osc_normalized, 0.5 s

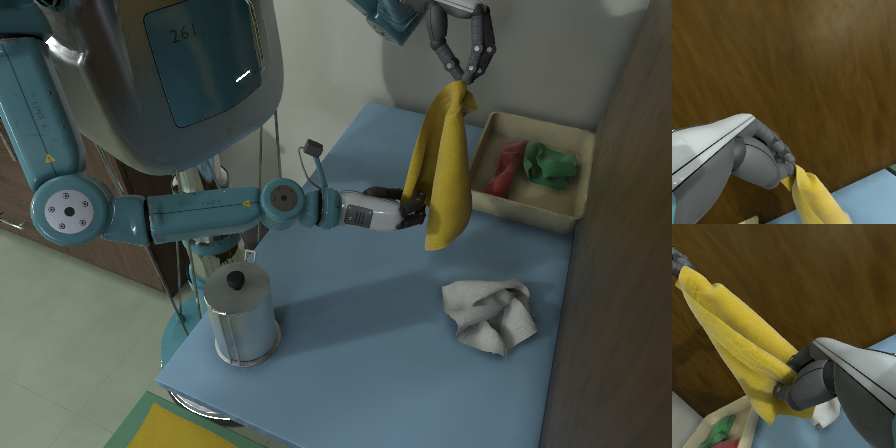R 484 81 1025, 10 96 -26, 99 -10 1, 0, tips 16 46 122, 21 55 124, 4 53 123. L 513 120 1233, 43 -30 -86, -89 -32 -33, 0, tips 13 -44 122, 20 -54 124, 4 -54 124. Base. Camera 791 -495 1582, -45 55 -70, 77 63 0

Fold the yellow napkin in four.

[0.020, -0.128, 0.039, -0.191, 0.010, -0.320, 1.00, 0.000, 0.000, 0.000, 0.003, -0.004, 0.008, 0.000, 0.000, 0.000, -0.012, 0.036, -0.034, 0.041, 0.033, -0.039, 1.00, 0.000, 0.000, 0.000, 0.000, 0.000, 0.000, 0.000, 0.000, 0.000, 0.000, 0.000, 0.000]
